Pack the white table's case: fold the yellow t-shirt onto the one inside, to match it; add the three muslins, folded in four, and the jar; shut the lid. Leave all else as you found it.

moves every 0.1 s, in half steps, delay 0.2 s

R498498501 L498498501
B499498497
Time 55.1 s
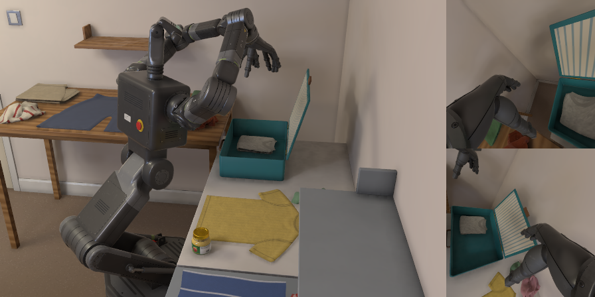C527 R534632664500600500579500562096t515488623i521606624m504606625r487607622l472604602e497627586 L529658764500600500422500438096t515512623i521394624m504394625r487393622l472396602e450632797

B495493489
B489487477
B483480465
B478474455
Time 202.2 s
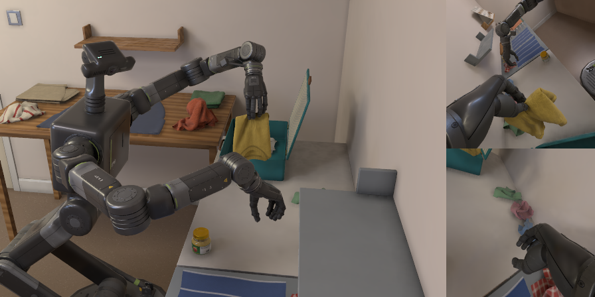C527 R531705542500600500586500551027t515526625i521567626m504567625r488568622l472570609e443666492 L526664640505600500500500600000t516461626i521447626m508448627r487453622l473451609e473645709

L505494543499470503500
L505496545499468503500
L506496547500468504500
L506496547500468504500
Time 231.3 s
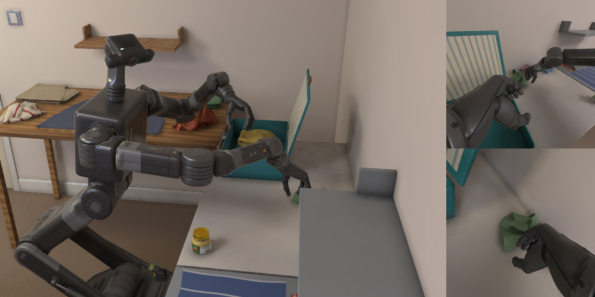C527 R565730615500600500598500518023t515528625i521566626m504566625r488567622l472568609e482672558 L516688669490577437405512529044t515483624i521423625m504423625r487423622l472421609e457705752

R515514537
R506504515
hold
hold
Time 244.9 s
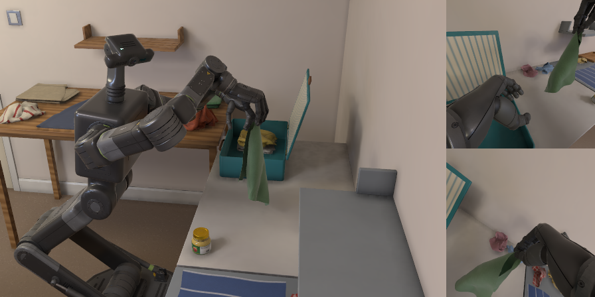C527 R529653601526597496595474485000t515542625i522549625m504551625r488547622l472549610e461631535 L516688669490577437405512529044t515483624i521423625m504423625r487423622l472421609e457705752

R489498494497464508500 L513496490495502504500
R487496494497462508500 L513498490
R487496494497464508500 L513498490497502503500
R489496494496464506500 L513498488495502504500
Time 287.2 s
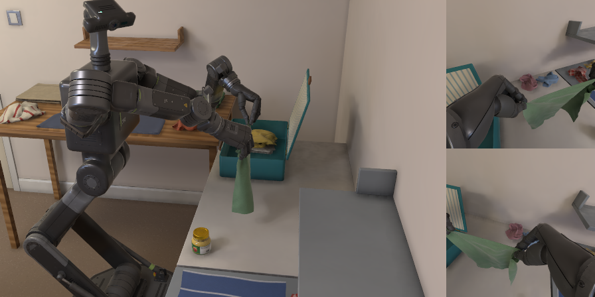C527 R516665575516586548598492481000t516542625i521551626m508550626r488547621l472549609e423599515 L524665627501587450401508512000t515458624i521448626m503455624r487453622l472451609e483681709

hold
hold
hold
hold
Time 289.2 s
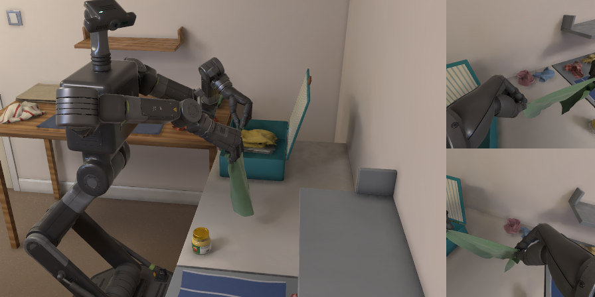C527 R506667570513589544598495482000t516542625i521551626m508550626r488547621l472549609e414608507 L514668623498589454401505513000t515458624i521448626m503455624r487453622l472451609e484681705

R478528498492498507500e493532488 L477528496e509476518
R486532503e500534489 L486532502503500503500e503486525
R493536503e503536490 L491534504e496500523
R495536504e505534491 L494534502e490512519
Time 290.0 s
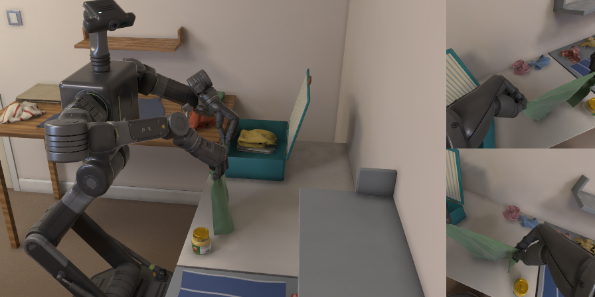C527 R496680567506593537599500484000t516542625i521551626m508550626r488547621l472549609e410624501 L504680619494593462401500515000t515458624i521448626m503455624r487453622l472451609e484679707

R536528535 L538528534
R540528529 L539530527
R545528521 L545530521e486514519
R549530515 L550530517e487518510
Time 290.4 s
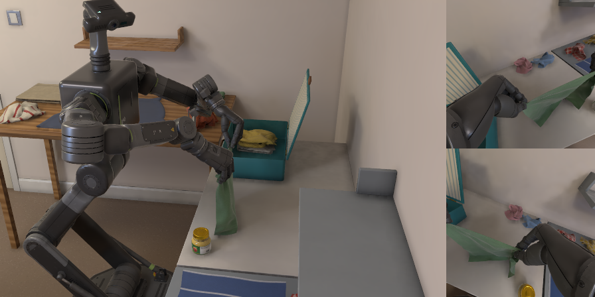C527 R501686572506593537599500484000t516542625i521551626m508550626r488547621l472549609e420625503 L509686625494592462401500515000t515458624i521448626m503455624r487453622l472451609e480682715

R551530509 L554530511e488516503
R553530504 L554532506e493508499
R558532500 L556532501
R559536498 L558536498
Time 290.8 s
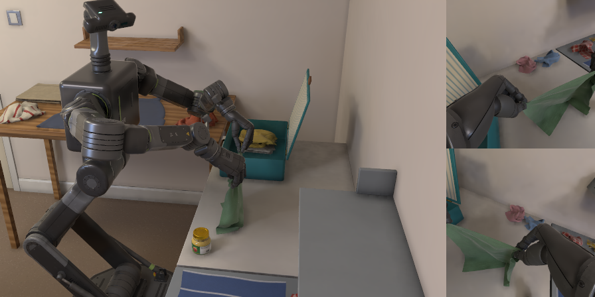C527 R511692575506593537599500484000t516542625i521551626m508550626r488547621l472549609e430625507 L519692628494592462401500515000t515458624i521448626m503455624r487453622l472451609e478685717

R562534494 L560534493
R562532492e546512529 L562534492
R563532492e548508533 L565534491t506461477
R563532492 L566532493
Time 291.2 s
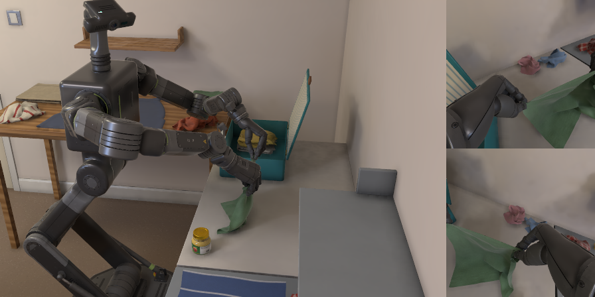C527 R523699575506593537599500484000t516542625i521551626m508550626r488547621l472549609e440628512 L531699627494592462401499515000t515458624i521448626m503455624r487453622l472451609e478685716

R565528491 L563528492
R565528491e540538529 L563528492
R565526491 L565526491
R565526489 L565526491
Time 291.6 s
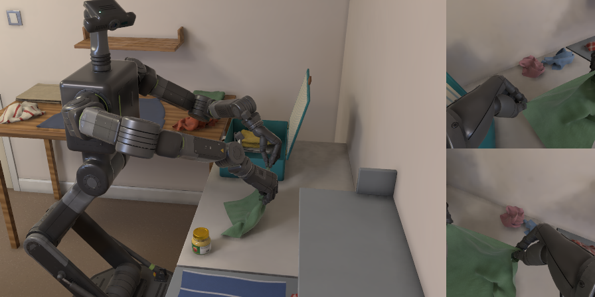C527 R536706573506593537599500484000t516542625i521551626m508550626r488547621l472549609e449630519 L544706625494592463401499515000t515458624i521448626m503455624r487453622l472451609e480685710

R565524491 L565524491
R563520492 L561522491
R542512496 L541512494
hold
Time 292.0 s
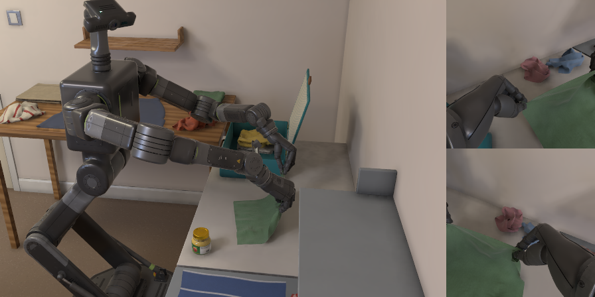C527 R549712571506593537599500484000t516542625i521551626m508550626r488547621l472549609e456637525 L557712623494592462401499515000t515458624i521448626m503455624r487453622l472451609e483683702

L499496503
hold
hold
hold
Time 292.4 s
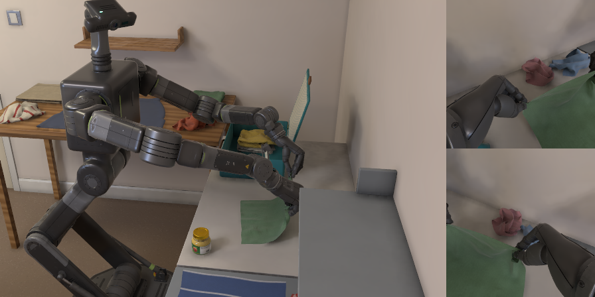C527 R555714570506593537599500484000t516542625i521551626m508550626r488547621l472549609e459641528 L563714622494592462401500515000t515458624i521448626m503455624r487453622l472451609e484682698

hold
R500498500
hold
hold
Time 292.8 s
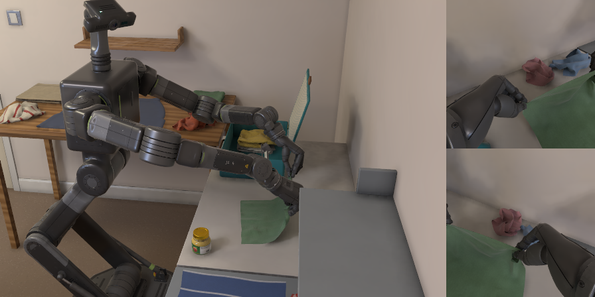C527 R555714570506593537599500484000t516542625i521551626m508550626r488547621l472549609e459641528 L563714622494592462401500515000t515458624i521448626m503455624r487453622l472451609e484682698

hold
hold
R491498495496502495500 L479498496502496495500
R481500490494504490500 L458500491504490490500
R471502486494504485500 L444502488504488488500
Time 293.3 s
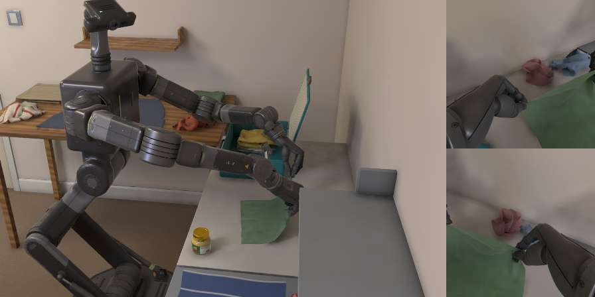C527 R555714570506593537599500484000t516542625i521551626m508550626r488547621l472549609e459641529 L563714622494592462401500515000t515458624i521448626m503455624r487453622l472451609e484682698

R466500490494504485500 L445500492503486486500
R465504495494506485500 L448502493505488485500e481528516
R465506499492508486500 L448506495506488483500e480526515
R459510499490508487500 L447510498506488483500
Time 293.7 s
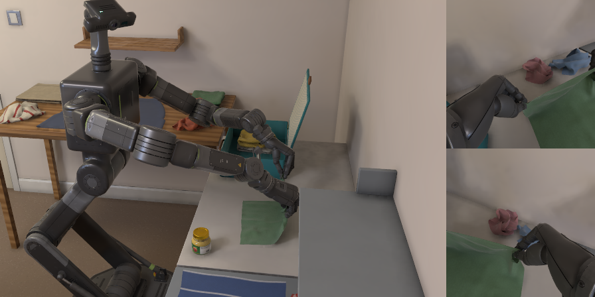C527 R551714567515593533598491482000t516541625i521551626m508550626r488547621l472549609e455639524 L554714620504593464401507508000t515458624i521448626m503455624r487453622l472451609e480687702

R454510504490508487500 L446512500505488481500
R448516504490508487500 L447518502507490480500
R446520505488510487500 L447522502507490480500
R450520503488510487500 L451522501507490480500
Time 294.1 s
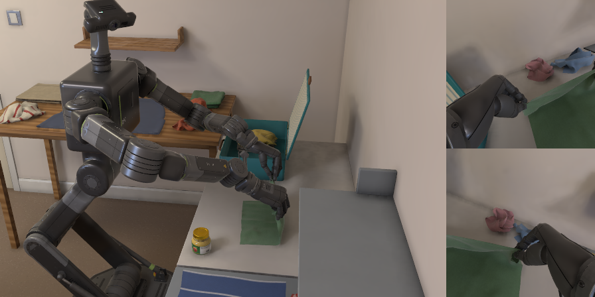C527 R544716567525593527596481477000t516541625i521550626m508550626r488547621l472549609e448646517 L545716620518593469402519500000t515458624i521448626m503455624r487453622l472451609e475693704

R452522504491508489500e478532489 L451524501507492480500
R455524505491506489500e479530491 L453526502505494481500
R455528505490506487500e483532496 L455528501505494481500
R457530506490508487500 L458530502504494479500
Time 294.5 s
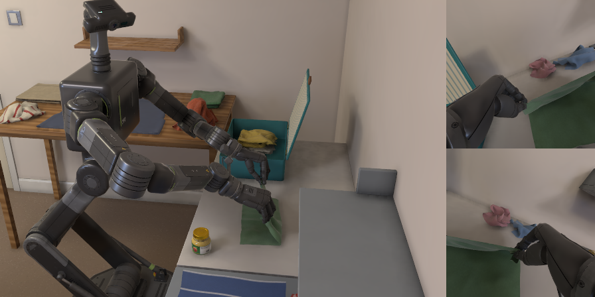C527 R534721567534592518592471473000t516541625i521550626m508550626r488547621l472549609e442654514 L535721620533591475406533495000t515458624i521448626m503455624r487453622l472451609e469700705

R459534506490508487500 L458532502504496479500
R461534505492506490500 L460536501506496483500e471522503
R463536504493506492500 L464536502505498485500
R467536503493504494500 L466538501506498487500
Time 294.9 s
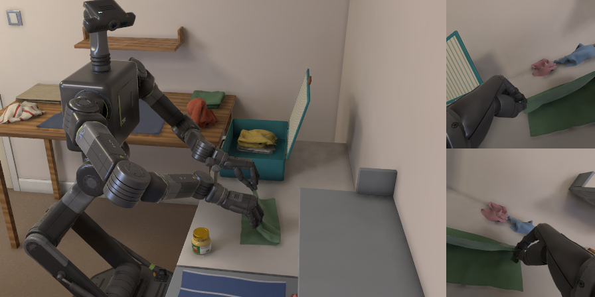C527 R526727567543590510588462471000t516541625i521550626m508550625r488547621l472549609e439661513 L528727620546586479411546493000t515458624i521448626m503455624r487453622l472451609e462706705

R471538503493504494500 L470538501504498490500
R482524503 L481526501
R493510503497502499500 L492510501
hold
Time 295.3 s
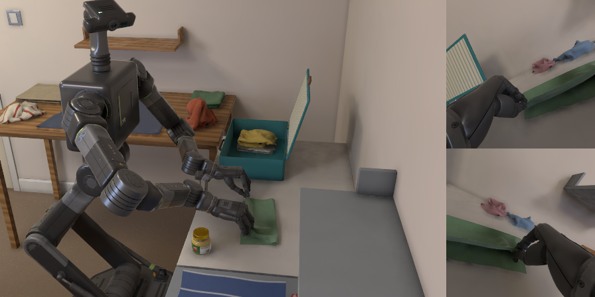C527 R520734567547588505585456470000t516541625i521550626m508550625r488547621l472549609e437667514 L521734620554582483416554493000t515458624i521448626m503455624r487453622l472451609e457710705

hold
hold
hold
R494500502 L501500502502500499500
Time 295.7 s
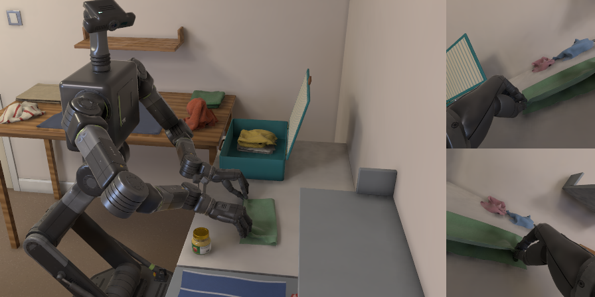C527 R519736567548588503584456470000t516541625i521550626m508550625r488547621l472549609e437669514 L520736620555582483416555493000t515458624i521448626m503455624r487453622l472451609e456710704

R490502502 L503504501
R487506501 L503506501
R489504500 L503504501
R492502501 L503502501
L501500502
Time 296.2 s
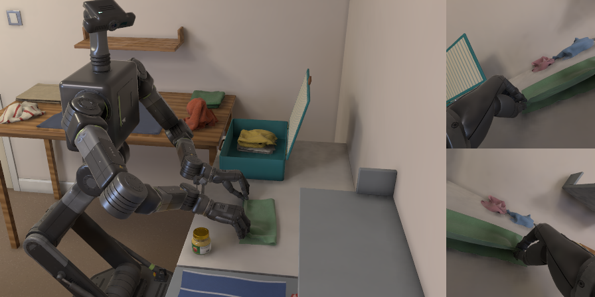C527 R517737567548588503584456470000t516541625i521550626m508550625r488547621l472549609e436669514 L521737620555582484417555494000t515458624i521448626m503455624r487453622l472451609e456710704

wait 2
L499498503500498500500
Rt504537479i497479489m497490494r500502500l500502500 Lt505465480i497522489m502506496r500498500l500498500
Rt501518491i499494497m497500498r499509501l499507501 Lt503484492i499504498m500495500r500492500l499493500
Rt499494498i499510499m498513500r500516501l499516501 Lt500507499i499491499m500481502r499482500l499484501
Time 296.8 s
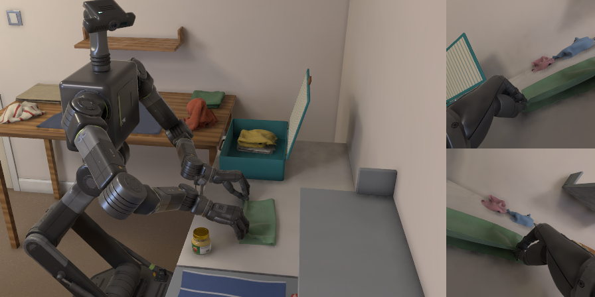C527 R517737567548588504584456470000t516541625i521550626m508550625r488547621l472549609e436669514 L521737620555582484417555493000t515458624i521448626m503455624r487453622l472451609e456710704

Rt499485500i499516500m499515501r500519501l500518500 Lt499516500i499486499m499479502r500486500l500482500
Rt500482500i499517499m499516500r500511499 Lt500520501i499486498m500483500l501488499
Rt500488501i500510500m499508500r500505499l501506499 Lt500512501i500491500m500494499r501494500l501494499
Rt500496500i500503500m500503500 Lt500504500i500498500
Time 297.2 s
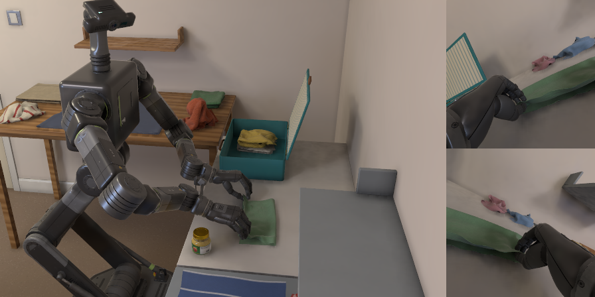C527 R517737567548588503584456470008t515537623i521559625m505560625r487563622l471564610e436669514 L521737620555582485417555493008t515463623i521440625m504438626r487438622l471436610e456710704

Ri500499500
Rt500501500i500499500m500499500 Lt500499500
R496498501 L496498501
hold
R496498500 L495498504
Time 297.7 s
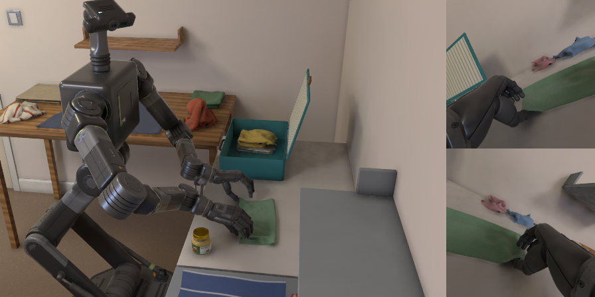C527 R517737567548588503584455470027t515526624i521568625m504568625r487567621l472570609e436669514 L521737620555582485417555493027t515474624i521432625m504432625r488432622l472431609e456710704

R494496500 L495498504
L495498504
R493496503 L493496505
R492496501499500503500 L491496506499502503500
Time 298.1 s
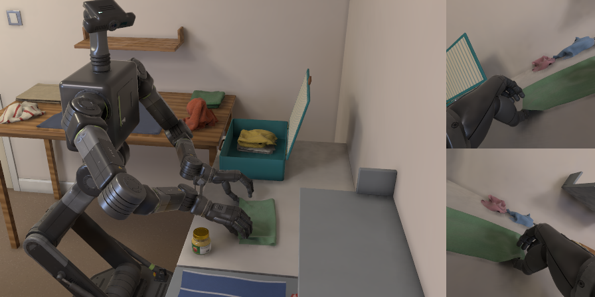C527 R516737567548588504584455470026t515526624i521568625m504567625r487567621l472570609e435669514 L520737621555582485417555493026t515474624i521433625m504432625r488432622l472431609e455711704

R484492502500498506500e497484493 L484494509500504506500
R475486502503498512500 L476488514499506509500
R471478503502494516500 L473480518503508512500e506488530
R478474505499490518500 L481476518506512515500
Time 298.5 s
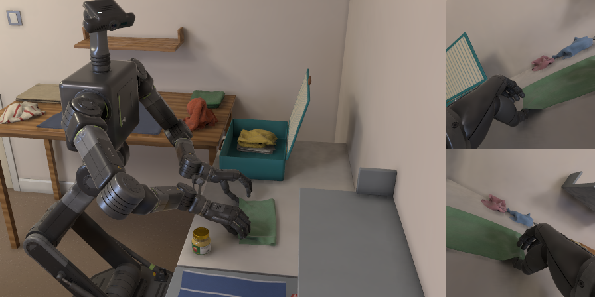C527 R514736567546589504585457470026t515526624i521568625m504567625r487567621l472570609e434668513 L519737621553583484416553494026t515473624i521433625m504432625r488432622l472431609e455711705

R489466504495484519500 L495470515509516518500
R496460506491478521500 L505466513513518521500
R499452507489472522500 L507460512515520522500
R500448511489470522500 L509454511518522523500
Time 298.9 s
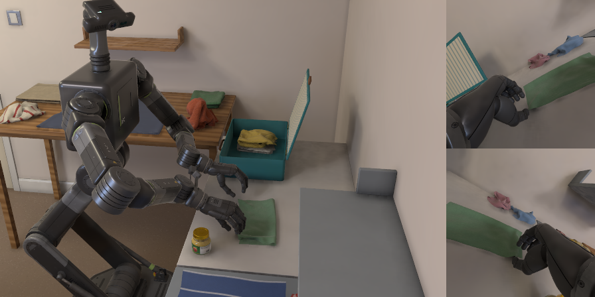C527 R510732568535593506591467475026t515526624i521568625m504567625r487567621l472570609e433662510 L515733624544588483411545502026t515473624i521433625m504432625r488432622l472431609e457707711

R501448513489470522500e511434496 L510454513518522523500
R502452514489472522500 L509456511517522521500
R502460514489470520500 L509464511516522519500
R500472515492468516500 L509472511513524516500
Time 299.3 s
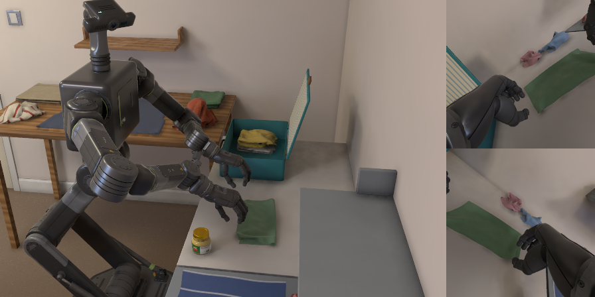C527 R509723569520598504598480495026t515526624i521568625m504567625r487567621l472570609e433651508 L516725626528595489407530520026t515473624i521433625m504432625r488432622l472431609e465700714

R500480515494466511500 L509478511510528513500
R500484517496466506500 L511480511507532508500
R499486520497464503500 L513482510507534506500
R499488520497462503500e513466510 L515484511504534505500e518460529
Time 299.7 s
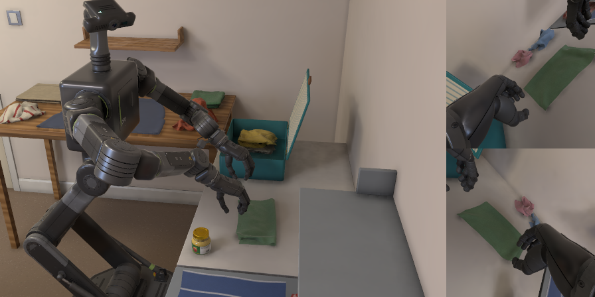C527 R509717572509600501598491517026t515526624i521568625m504567625r487567621l472570609e436641509 L517719628516599494409517537026t515473624i521433625m504432625r488432622l472431609e471693717

R500488522497462503500e519458514 L517484510504532505500
R501490523497462503500e522464517 L522484511504534505500
R500490528499464503500e519478514 L523486508505534507500
R500492528499464503500e518490512 L525486507505534507500
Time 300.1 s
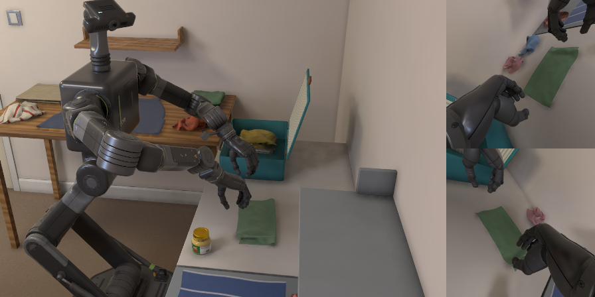C527 R509715575506600501591494541026t515526624i521568625m504567625r487567621l472570609e438635510 L520716630511599495419512558026t515473624i521433625m504432625r488432622l472431609e475685722

R501490530499462503500e520492513 L526488507504532505500
R502492532497462503500e524496516 L529488508504532505500
R503492533497462503500 L531490507504534505500
R502494536497462503500 L532490504504534505500
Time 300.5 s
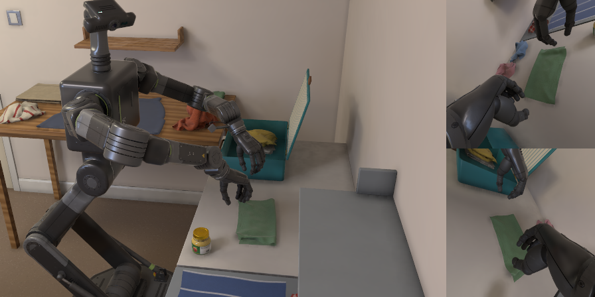C527 R510714580503600501578497563026t515526624i521568625m504567625r487567621l472570609e442632513 L525714632506600497434506575026t515473624i521433625m504432625r488432622l472431609e478679724

R502494536499462503500 L534492504504534505500
R502496538499462503500 L536494503504534505500
R501498530499470503500 L527496502503528503500
R500498517 L513496501
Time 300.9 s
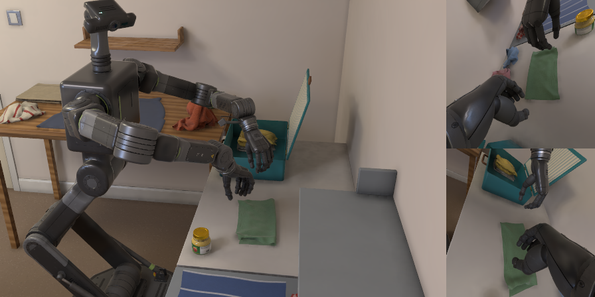C527 R511713587501600500560499580026t515526624i521568625m504567625r487567621l472570609e447633517 L532713633502600499453502588026t515473624i521433625m504432625r488432622l472431609e482674722

L503498501500504500500
hold
L496498501
hold
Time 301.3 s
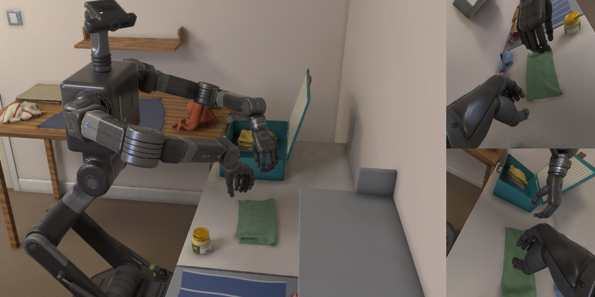C527 R511713591499600500548501588026t515526624i521568625m504567625r487567621l472570609e450636519 L536713633500600500464500593026t515473624i521433625m504432625r488432622l472431609e484673719

hold
R499498503
R496498506 L496498506 B501499500
R493498509499498498500 L493498509 B502498499
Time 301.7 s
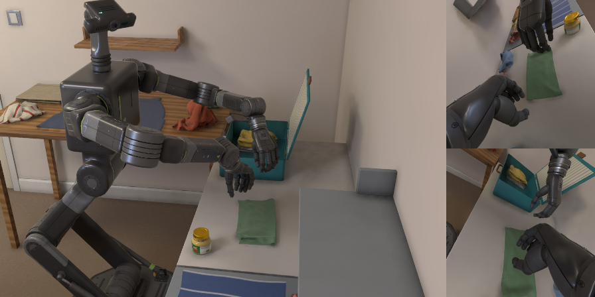C527 R511713591500600500549500587026t515526624i521568625m504567625r487567621l472570609e450636519 L535713633500600500464500593026t515473624i521433625m504432625r488432622l472431609e484673719

R492498512 L492498512 B504496498
R491498515 L491498515 B505495498
R490498519e507492508 L489498520 B506493498
R487498522e512488513 L486498523500498500500 B507492497
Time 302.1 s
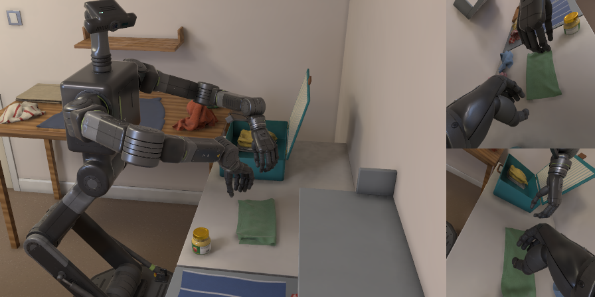C527 R511713591500600499548501588026t515526624i521568625m504567625r487567621l472570609e450636518 L535713633500600500464500593026t515473624i521433625m504432625r488432622l472431609e484673719

R485496528500498500500e512486513 L483498526 B509491497
R485498528e512488513 L482498531 B509491497
R485498532 L483498533500498500500 B510490496
R483500533500498500500 L481498533 B510490495
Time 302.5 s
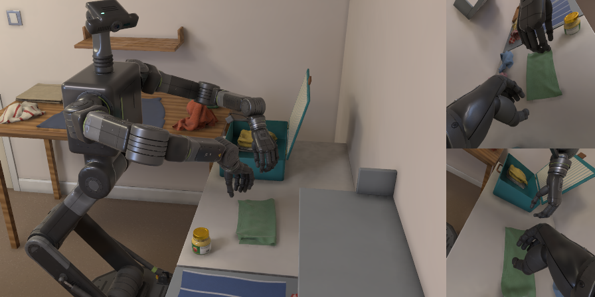C527 R511713591500600499548501588026t515526624i521568625m504567625r487567621l472570609e454633516 L535713633500600500464500593026t515473624i521433625m504432625r488432622l472431609e485673719

R479498534 L477500535 B511489496
R480498536 L478498537500498500500 B511488496
R480496536500498500500 L477496539 B512487496
R480498536 L476498538 B512488495
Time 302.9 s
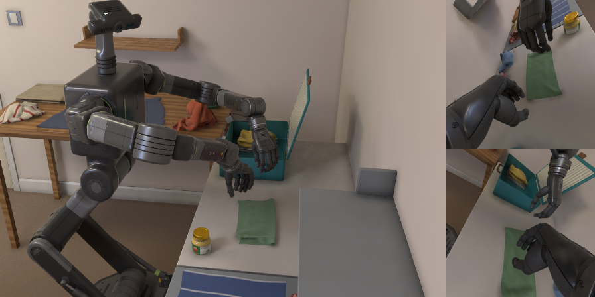C527 R511713591500600499548501588026t515526624i521568625m504567625r487567621l472570609e458632513 L535713633500600500464500593026t515473624i521433625m504432625r488432622l472431609e485672720

R480498536502498499500e517488521 L476498538501498502500 B512488495
R480500536502498499500e516484524 L478498537 B512488495
R478498537500498500500e518490523 L477498539500498500500 B512488496
R481498533500498500500e518496523 L478498537500498500500 B511489496
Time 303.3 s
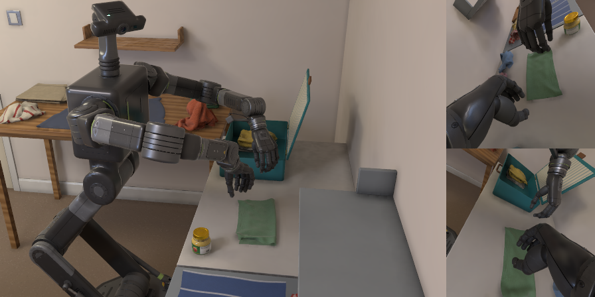C527 R511713591500600500549500587026t515526624i521568625m504567625r487567621l472570609e464630510 L535713633500600500464500593026t515473624i521433625m504432625r488432622l472431609e486671720

R482496531500498500500 L481496533 B510489496
R482498531 L482498531500498500500 B510489496
R483500526500498500500 L482500529 B509490497
R486498525 L484498526 B508492497
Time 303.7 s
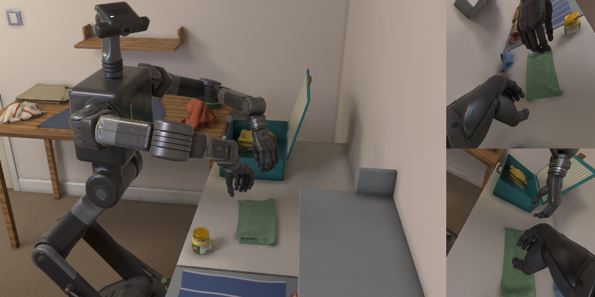C527 R511713591500600500548500588026t515526624i521568625m504567625r487567621l472570609e469627508 L535713633500600500464500593026t515473624i521433625m504432625r488432622l472431609e486669721

R487498522 L486498523 B507493497
R487496520 L487498520500498500500 B506494497
R489498515500498500500 L489498515 B505495498
R492498512 L491496510 B504496499
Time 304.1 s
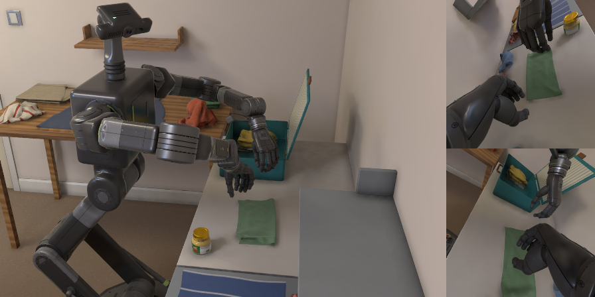C527 R511713591500600500548500588026t515526624i521568625m504567625r487567621l472570609e473628506 L535713633500600500464500593026t515473624i521433625m504432625r488432622l472431609e486668721

L494496507
R497498503 B501499499
L496498501
hold
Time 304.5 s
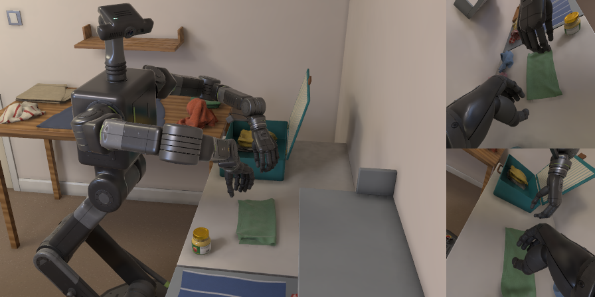C527 R511713591500600500548500588026t515526624i521568625m504567625r487567621l472570609e475628505 L535713633500600500464500593026t515473624i521433625m504432625r488432622l472431609e485667720

hold
hold
R506516526499488496500m500499500r500499500l500499500 L507516484500512500500r500501500l500501500
R513534553498474494500t500503500 L513534469500522500500t500497500i500501500
R518546572497466493500t501511497i500496499m500498499 L518546460500530500500t501489498i500505499m500503500
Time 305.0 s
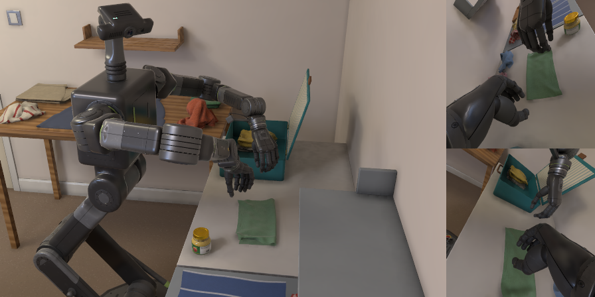C527 R511713591500600500548500588026t515526624i521568625m504567625r487567621l472570609e475628505 L535713633500600500464500593026t515473624i521433625m504432625r488432622l472431609e485667720

R520544572499466492500t500502500i501500500m500499500 L519546462500530500500t500498500i500501500m500501500
R518544571499466492500t501507498i500496499m500497499 L519544462500530500500t501490497i500506499m500504499
R517544569499466492500t499495502i500501501m500501501e527574556 L518542460500528500500t499506501i500498501m500500501
R517544569499464492500 L518542458499528498500m500499501
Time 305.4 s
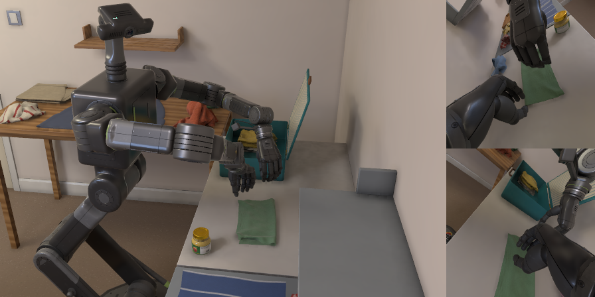C527 R515721603504600498530501595018t516533623i521566624m504566625r487567621l472569609e483634517 L539721627500600500481500598017t516467623i521436625m504434625r488433622l472431609e491672713

R517542564497466493500 L517542461499528498500
R511524543500478494500 L512526476t500503501
R503510518t500499500 L504510490500508500500
hold
